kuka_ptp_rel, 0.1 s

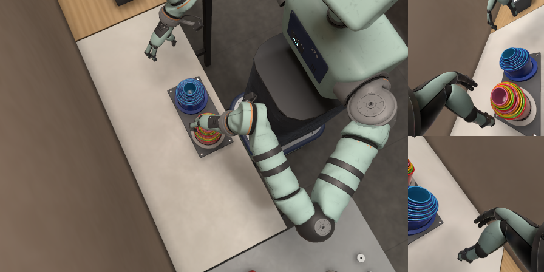R joints 107 91 -99 135 -136 61 -127, 460 -233 152, -1 0 -100, 98 20 0, 64, tips 12 0 105, 18 78 105, 3 78 105. L joints 77 54 -52 130 89 -98 84, 444 63 170, 3 2 -100, -83 57 -1, 69, tips 13 1 104, 18 -80 106, 3 -80 105. Torso joints 199. Base. Camera 546 258 1050, -9 -20 -98, -90 44 -1

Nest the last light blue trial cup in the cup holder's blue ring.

R: GRIP(65.0)
L: PTP_REL {A1 -2.39, A2 4.64, A3 2.65, A4 0.89, A5 1.49, A6 2.77, A7 -4.28}
L: GRIP(69.4)
